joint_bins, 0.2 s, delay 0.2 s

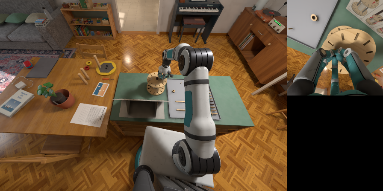R joints -14 52 77 0 50 -62, 682 160 179, 0 1 -100, 24 97 1, 8, tips 0 -13 147, 12 -5 146, 7 9 147, -8 9 146, -13 -4 147. Torso joints 805. Base. Camera 8 202 935, 50 10 -86, 20 -98 0

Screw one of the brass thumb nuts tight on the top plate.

128 128 128 128 128 128 13 128 128 128 128 128 128 128 128 128 128 128 128 131 129 127 128 128 128 128
